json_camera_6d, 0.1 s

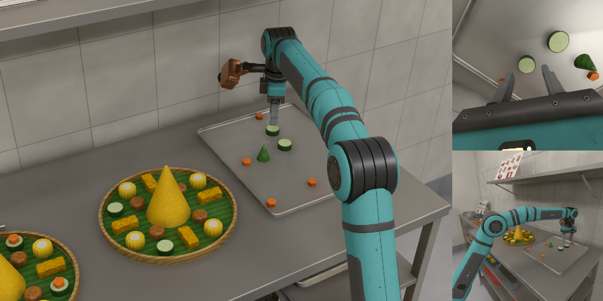R 135 -100 1781, -2 82 58, -5 58 -81, 52. Base. Camera 1023, 2 -81 -58
{"arm": {"position": [0.135, -0.100, 1.781], "rotation": [0.998, 0.048, -0.029, -0.051, 0.577, -0.815], "gripper": 0.052}, "base": [0.000, 0.000, 0.000]}

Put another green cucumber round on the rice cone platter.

{"arm": {"position": [0.138, -0.095, 1.787], "rotation": [0.998, 0.051, -0.037, -0.060, 0.579, -0.813], "gripper": 0.052}, "base": [0.000, 0.000, 0.000]}
